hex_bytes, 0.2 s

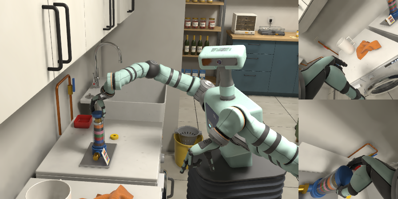R -224 606 1391, -1 100 -1, -76 0 65, 54, tips 11 6 104, 20 72 105, 6 73 106. L 165 565 874, 0 100 0, 99 0 16, 61, tips 13 10 103, 13 -89 104, 5 -37 63. Base. Camera 832, 1 36 93, 100 -2 0

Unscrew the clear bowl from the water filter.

80580280580B7FA4CB8478057F87FF8028158008017F97FA8087FF7FD8008008003F8800800800800800800800800800800800800
